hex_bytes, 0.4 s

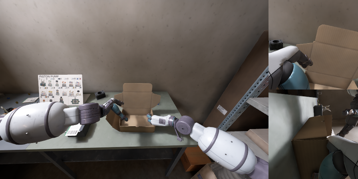R 143 577 485, -15 58 80, -98 -16 -6, 2, tips 14 47 150, 30 69 151, 4 71 155. L -74 452 439, 64 74 21, 31 0 -95, 119, tips 22 18 149, 30 -129 154, 5 -135 152. Base. Head 0 33. Camera 621, 0 54 84, 100 0 0

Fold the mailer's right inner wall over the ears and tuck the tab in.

800800800800800800FFF80080080080080080080080080080E7EB80D8008008000008018048107FE810809800800800800800800800800
